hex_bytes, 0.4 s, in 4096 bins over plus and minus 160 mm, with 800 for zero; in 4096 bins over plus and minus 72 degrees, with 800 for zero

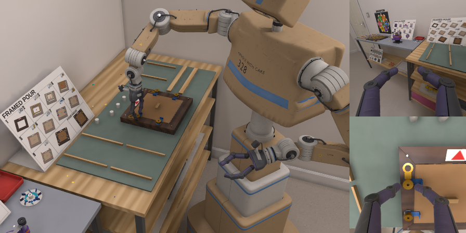R -175 1064 1411, 0 100 1, 40 -1 92, 29, tips 0 -23 146, 0 22 146. L 193 968 945, -95 27 -16, -16 0 99, 42, tips 0 30 146, 0 -29 147. Base. Camera 1937, 0 61 79, 100 -1 0

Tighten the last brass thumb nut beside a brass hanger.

8017FB8797FE801455C5B800800800800800800800800800800800800A9B800800800800800800800800800
